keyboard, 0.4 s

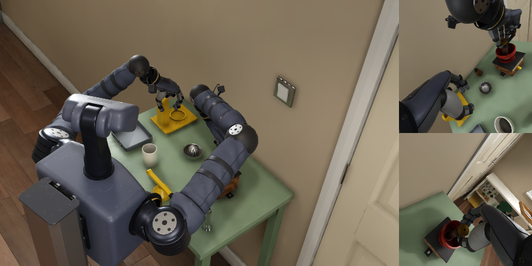R 153 1245 1257, 0 100 0, 81 0 -58, 27, tips 15 24 124, 24 66 125, 7 66 125, -10 40 66, -21 39 59. L -48 1192 1403, 0 100 0, -94 0 -35, 35, tips 15 -22 124, 24 -72 125, 6 -72 125, -10 -40 66, -21 -39 59. Base. Camera 1449, 4 68 73, 100 -5 0

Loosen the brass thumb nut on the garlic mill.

R> a1 x20 thumb 2 24 -7 index -2 -8 -2 middle -1 -8 -4 ring 0 0 -2 little 0 0 -3 L> x1
